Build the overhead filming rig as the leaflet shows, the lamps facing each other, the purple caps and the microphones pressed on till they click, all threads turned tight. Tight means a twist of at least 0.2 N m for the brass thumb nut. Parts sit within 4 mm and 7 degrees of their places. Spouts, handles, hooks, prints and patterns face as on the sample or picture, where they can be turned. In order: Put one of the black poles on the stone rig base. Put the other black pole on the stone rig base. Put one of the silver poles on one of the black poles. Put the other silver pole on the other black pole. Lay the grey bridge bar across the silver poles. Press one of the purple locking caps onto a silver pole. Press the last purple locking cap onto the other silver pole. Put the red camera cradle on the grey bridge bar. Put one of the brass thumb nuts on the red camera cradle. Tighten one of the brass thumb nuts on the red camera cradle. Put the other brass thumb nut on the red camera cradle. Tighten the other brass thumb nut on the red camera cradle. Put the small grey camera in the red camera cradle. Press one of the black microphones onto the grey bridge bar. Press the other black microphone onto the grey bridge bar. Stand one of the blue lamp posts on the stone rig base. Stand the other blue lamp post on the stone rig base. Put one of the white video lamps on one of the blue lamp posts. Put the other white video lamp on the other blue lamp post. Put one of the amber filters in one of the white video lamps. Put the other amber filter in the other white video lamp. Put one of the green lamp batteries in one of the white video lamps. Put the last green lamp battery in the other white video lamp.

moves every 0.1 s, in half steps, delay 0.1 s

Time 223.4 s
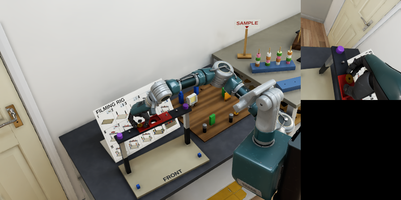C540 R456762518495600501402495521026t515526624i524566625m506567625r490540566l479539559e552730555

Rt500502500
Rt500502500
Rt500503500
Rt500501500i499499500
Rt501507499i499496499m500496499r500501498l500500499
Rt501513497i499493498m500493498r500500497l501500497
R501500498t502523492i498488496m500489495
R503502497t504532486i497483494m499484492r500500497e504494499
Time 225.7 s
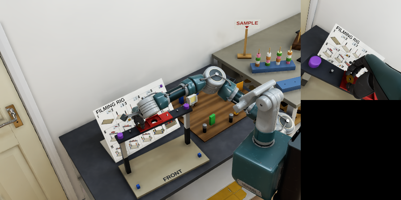C540 R455763518497600504464495593014t509532623i525559625m506563625r490542556l478542551e539721534

R501502498500518500500t514527489r500501500
R501502498500518498500
R501502498500518498500t516528489m499483492
R502502500500514500500
hold
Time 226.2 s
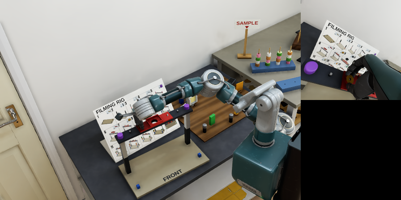C540 R455763517498600505478495597014t509532623i525559625m507563625r490543556l478542551e537721528

Rt517528488
R502500500500500500500
Rt518529487
hold
hold
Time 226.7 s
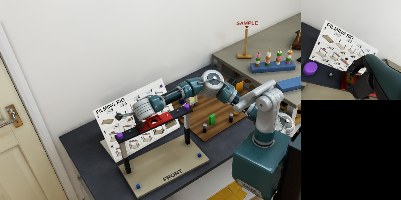C540 R455763518498600505478494597015t512531623i525560625m507563625r490543556l478542551e536721528

hold
R501498498t511521493i497489496m499488495
Rt503506499i499497499m500496499
R501496498t500499500i500501500m500501500
R502496500t500499500i500502500
R502496500t501499500i500502500m500502500
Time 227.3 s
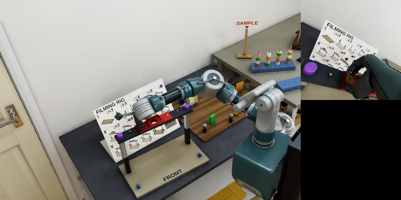C540 R455762517498600505479495598019t512529624i525561625m507564626r490543556l478542551e536721528

R502494500t501499500i500502500m500502500
R504484499500498500500t501495500i500506500m500506500r500499502l500499501
R508476500500496500500t502491500i500510500m500507500r500497503l500498503
R526472512500490500500t502494500i499508500r500497505l501498506
R545474526500484500500t501499500i499502500m500501500r500499506l500499504
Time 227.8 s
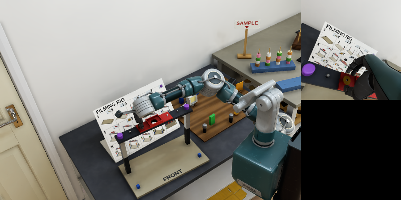C540 R456759518498600505477495597033t514522624i525570625m507571626r490541558l478541553e537720528

R570472545500478500500t501498500i499503500m500503500r500500505
R587470553498476500500r500499503l500500502e587478590
R596470559498476500500r500500502e600482591
R596474557498476499500r500500502e604490584
R596482557500476498500l500500501
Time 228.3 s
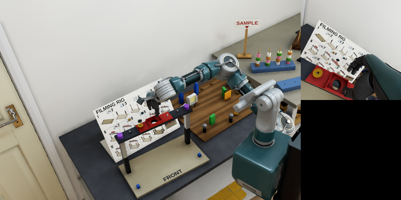C540 R475752530496600504459495591040t515519624i524574625m507575626r490540565l478540558e555714547

R596488557500478498500
R596498559500478498500l501500501
R596508557500476498500e615532561
R593518556500476498500e618540554
R593526554500476498500l500499501e620548547
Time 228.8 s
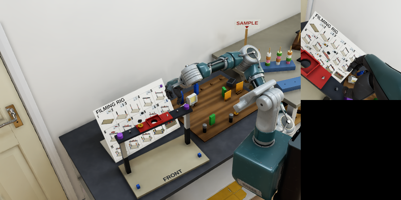C540 R499751546496600503441495581040t515519624i524574625m507575626r490540566l479540559e583718565

R591536554500476498500e621560541
R591544552500476498500e622566530
R588550551498476499500e622570518
R586552549498478499500
R583558548500478498500
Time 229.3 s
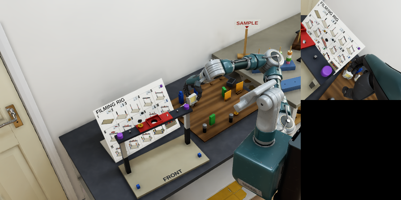C540 R522762560497600502426496567040t515519624i524574625m507575626r490540566l479539560e613733574

R581560547500478500500
R579562545500476500500
R581562545500476498500
R581564545500476498500
R581566545500476498500
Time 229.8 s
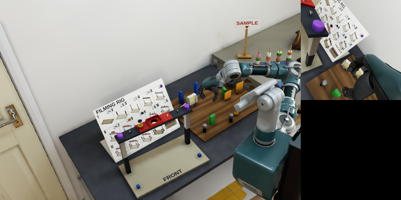C540 R543777572497600501414497550040t515519624i524574625m507575626r490540566l479539560e642751570

R578568543500476500500
R578568543500476500500
R578570543501476498500
R578572541501474498500e553526444
R575574538500474498500e542526453
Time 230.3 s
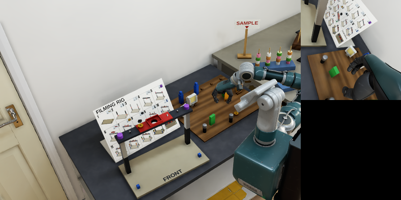C540 R563795584498600501405498531040t515519624i524574625m507575626r490540566l479539560e663761556

R572576536500472500500
R572580534502472500500
R567580531501470498500
R553570524501472498500
R535558516502476500500
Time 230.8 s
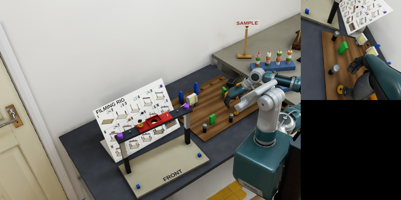C540 R581815593499600500400499508040t515519624i524574625m507575626r490540566l479539560e671765547

R518542506502486500500
R506530501500492498500
R500516498
hold
hold
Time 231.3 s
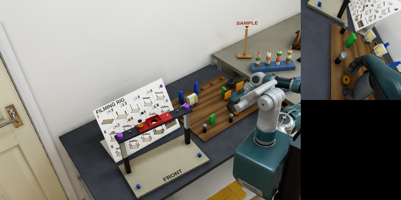C540 R584824595500600500400500498040t515519624i524574625m507575626r490540566l479539560e670765547

hold
hold
hold
R500496498
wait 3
R498510499502500501500t500502500i500499500m500498499
R498522499t500507500i499497500m500496499r500500499l500500498
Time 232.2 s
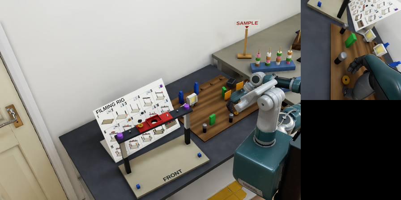C540 R584823595500600500400500498040t515519624i524574625m507575626r490540566l479539560e670765547

R498526499t500504500i500496500m500495500r500500501l501500500
R500520498500498500500t500508500i500491500m500490500
R500510498t500510500i500489500m500489500r500500501l500500501
Rt500510500i500488500m500489500
R500500498t500508500i500495500m500495500
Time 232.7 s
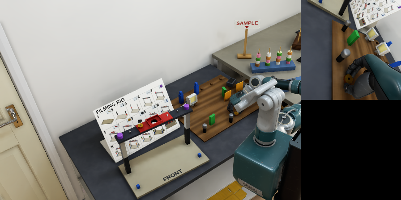C540 R584828596499600501400499497020t515529624i524564626m507563625r490540566l479539560e670764548

Rt501503499i499499499m499499499r500500499
Rt501511496i499497498m499497497r500500497l501501498
Rt502517494i498493497m499493496
Rr500500497l501500497
Ri499490497m500492497r500500497l500500498
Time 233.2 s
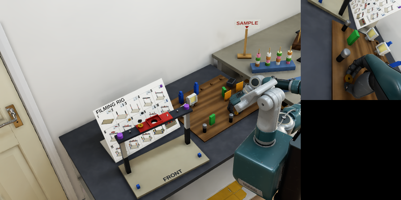C540 R584828596499600501400499497017t515531624i524564625m506562625r490540564l479540558e670764548

Rr500500497l500500498
R500488498r500500497l500500498
R500468498r500500497l501501498
R495450495
R485442489r500501497l500501498
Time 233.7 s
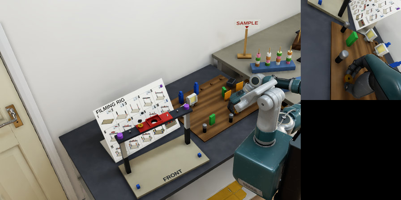C540 R584825596499600501400499497017t515531624i524563625m506562625r490540560l479540554e670764548

R467436483500496500500
R446426474500492500500
R432418467500490500500r499501499l500501498
R425414462500490502500
R423416461500490502500
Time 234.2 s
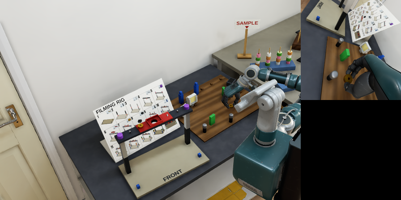C540 R572807590499600501400499492017t515531624i524563625m506562625r490541557l478541552e667763552

R422418459500490500500r500501499
R422420457500488500500
R423422455500488500500
R423424453500486500500e440466541
R422424451500486500500e436458540
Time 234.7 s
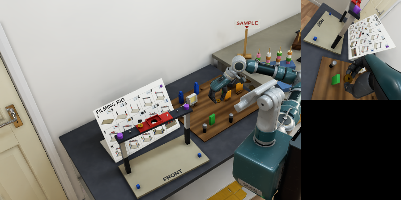C540 R553787580499600501402499483017t515531624i524563625m506562625r490542556l478542551e654758563

R422424451500486502500e429456538
R424426448500484500500e426458534
R424428448500484500500e423454529
R421428445500484500500e419450523
R419432443500486502500e416452518
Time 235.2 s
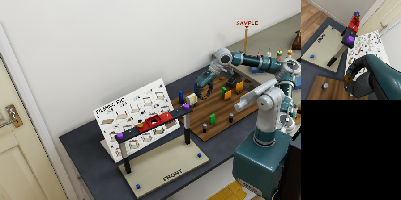C540 R533768568499600501405499469017t515531624i524563625m506562625r490542556l478542551e635747572

R419436443500486502500e413454513
R416442440499486502500e411454507
R413450438498488500500e408456501
R411462435500490500500e406460496
R408476433500492502500e405468492
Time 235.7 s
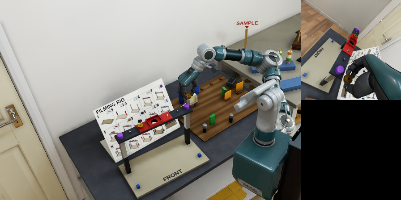C540 R512754553498600500409498458017t515531624i524563625m506562625r490542556l478542551e612734575

R407490430e408472487
R408504432500498502500e410480484
R420512439e420488484
R437516453500498500500e439494486
R464520470
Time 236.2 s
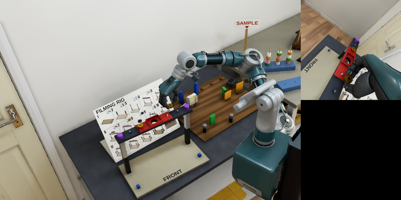C540 R490753537498600500411498455017t515531624i524563625m506562625r490542556l478542551e589727571

R484524485500498502500
R497522495500498502500
R501512498
hold
hold
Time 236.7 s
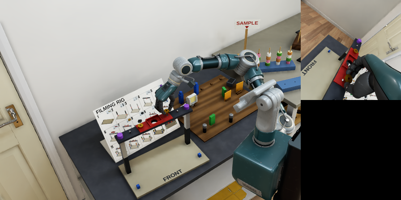C540 R487758535497600500411498454017t515531624i524563625m506562625r490542556l478542551e584728571

hold
Rt502516495i498490497m500494498r500501500
hold
hold
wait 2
R501502496
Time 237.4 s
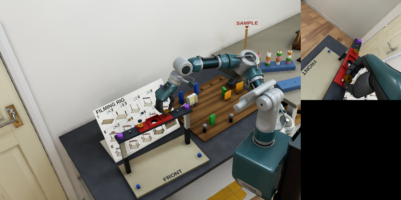C540 R487758535497600500411498454017t515531624i524563625m507562625r490543556l478542551e584728571

R503504493502502501500
R504506493
R503506493
R501508494
R499510496
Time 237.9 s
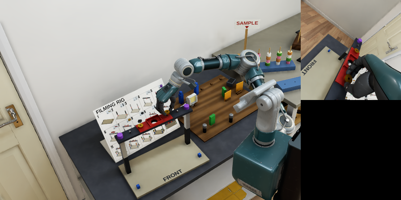C540 R487759534497600501411497455017t515531624i524563625m507562625r490543556l478542551e585728571

R501510496
R501508498
R501506496
hold
hold
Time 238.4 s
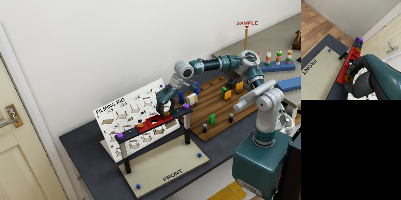C540 R487761534496600501411497455017t515531624i524563625m507562625r490543556l478542551e585729571

R500502498
hold
R500502498500506500500t502514496
R500502498500528498500t502512497i498492498m499494498
R500500498499554494500t502511497m500495498e514452482
R499500496499580496500t502510497i498493498e518422465
R501500496500596498500t502508498i499494498m500497499
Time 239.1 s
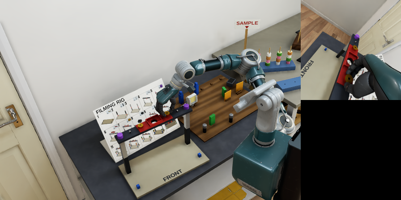C540 R487761534498600500404498471017t515530624i524563625m506562625r490543556l478542551e587725570

R503500495500604500500t502508498e496412441
R501500498500608500500t502509498
R500500498500612500500t502510497m500496499e456420420
R500500498500616500500t502511497
R499500496502616500500e426446407
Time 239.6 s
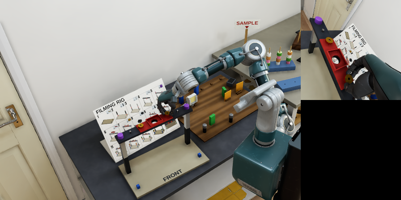C540 R487761534499600499417500556018t515530624i524563625m507562625r490543556l478542551e584704555

R499500496502616500500
R499500496500616500500e416480413
R499500496500616500500
R497500497500616500500
R497500497500614500500e413550480
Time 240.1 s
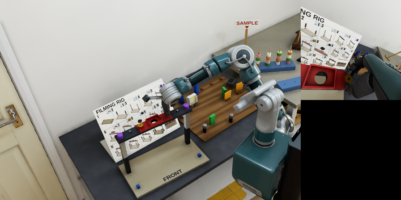C540 R487761534499600500503500600018t515530624i524563625m507562625r490543556l478542551e565696533

R497500497500602500500e423572514
R500500500500584500500t503509498
R502500500500554500500t501504499i499498499m500498499e468528493
R501498498t500499500i500501500m500501500
R501498496500498500500
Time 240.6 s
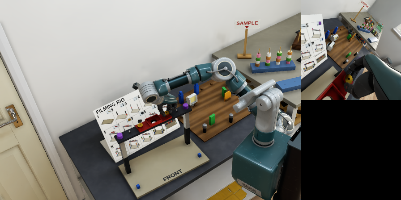C540 R486762534499600500573501568018t515529624i524563625m507562625r490543556l478542551e549707530

R500498500500484500500t500498500i500502500m500502500e501506514
R498498500500462500500t500498500i500502500m500502500e511508530
R500500498500438500500t500496500i500504500m500504500e532484521
R501500498500412500500t500496500i500504500m500506500r500499502l500498504e553464516
R503498495500396500500m500506500r500498506l500499503
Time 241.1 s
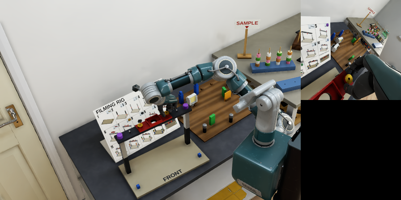C540 R486762534499600500556501583025t515527624i524567625m507566626r490543556l478542551e551706534

R503498497500386500500m499503500r500499504l501498506
R502500500500384500500l500500503
R502500500500382500500r500500502l500500503
R503500497500382500500l500500502
R503498497500384500500r500500502e580548584
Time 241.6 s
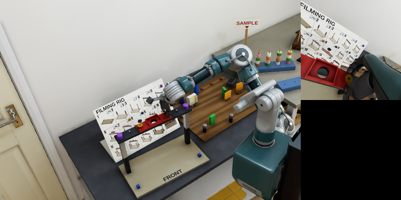C540 R486761534500600500464500593032t514524624i524570625m506571626r490541561l478540557e570704548

R501500498500384500500r500500502
R500500498498386500500r500500502l501500501
R500502500498390500500r500500502e542576562
R500500500498394500500e520582551
R500498498500394500500r500499501l500499501
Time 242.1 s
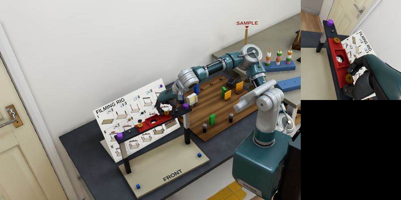C540 R487761534500600500402499520032t514524624i524570625m506571626r490541565l479540559e585719566

R498500500500392500500r500499501
R498500500500390500500
R500502498500388500500
R499500496500386500500e421544486
R499500496500384500500
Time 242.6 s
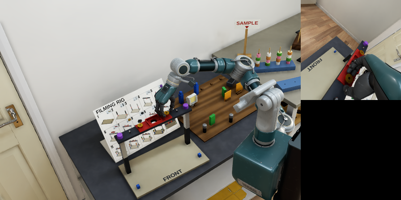C540 R487761535499600501425500434032t514524624i524570625m506571626r490540566l479539560e578738572

R499500496502382500500e395512455
R500500498502386500500
R499498496502402500500
R499500496501428498500e439490451
R501500498501460498500
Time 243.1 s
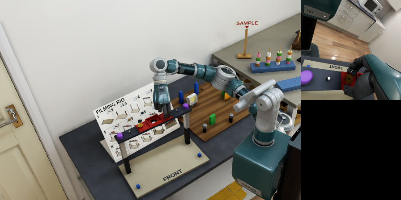C540 R487761535498600500512500401032t514524624i524570625m506571626r490540566l479539560e555742562

R501498498502486500500
hold
hold
R500500498m500498500
R498502499502502500500t501504500i500496500m500495500
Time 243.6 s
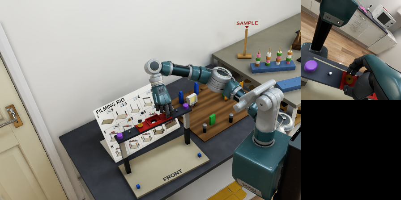C540 R487761535499600500529500404032t514524624i524570625m506571626r490540566l479539560e551740558

R500502498502508500500m500495500
R501502496502518500500t500504500i500496500m500494500
R501500498500540500500t500503500i500496500e535500525
R501500498500566500500t500503500m500499499
R504500499500592500500i500499500m500498499
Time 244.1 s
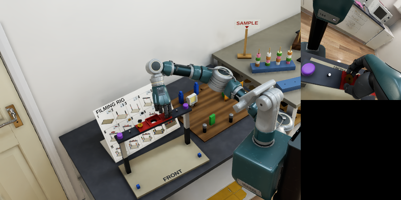C540 R486762535499600501516501401022t515528624i524565625m506564626r490540566l479539560e554740561

R503498497500608500500t501508498i499497499m500495498r500500498l500501498e598490551
R501498498500616502500t502514496i499494498m500492497r500500497l501500497
R501498496500618502500t502514496i499494498m500491497l501500497
R501498494499618502500t502514495i499493498m500489496r500500497l501501497e585452513
R501498494499616502500t502514496r500500497l501500497e573428495
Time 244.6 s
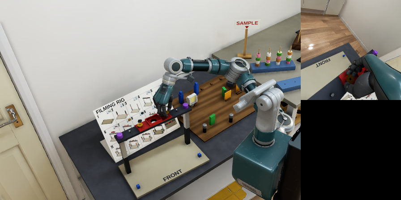C540 R487762535501600501433501426017t515531624i523562625m506564625r490540563l479539557e576736571

R501498496500612502500t501514496l500500498
R501498496500606502500r500500497l500500498e529414464
R499498496500606502500l500500498
R501498496500606500500t501512497i500496499m499491497r500501497l500501498
R499498496500610500500t501509497i500497499m499492497l500501498e465422432
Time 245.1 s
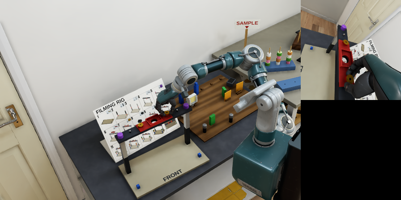C540 R487762534500600500401500512017t515531624i523562625m507564625r490540559l479540554e587717565

R499498496500614500500t501508498i500498500
R499498496500618500500i499497499r499501499l500501499e432436413
R499498496500620500500t501509497l500501499
R500498498502620500500t501511497r499501499
R499498496502618500500t501512497r500502499e413486418
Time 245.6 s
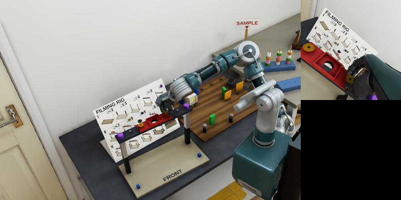C540 R487762534499600499455501589017t515530624i523562625m506564625r490541557l478541551e574700546

R499498496500618500500
R499496496500618502500t501510497e414528451
R499498496500610500500t501511497e419558488
R500498498500592500500t501512497i499496499m500491497
R500498500500566500500t500507498i500498499m500495498e459528485
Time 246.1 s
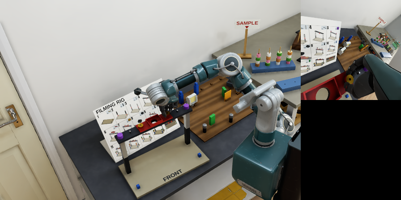C540 R486762534498600500552501586017t515530624i523562625m506564625r490543556l478541551e553704532

R501496498502534500500t500501500i500499500m500499500
R503494495500506500500t500499500i500501500m500501500
R501496498500488500500t500498500i500502500m500501500e503504512
R502498500500468500500t500498500i500503500m500502499e510508526
R502500500500444500500t500497500i500503500m500503500e527488520
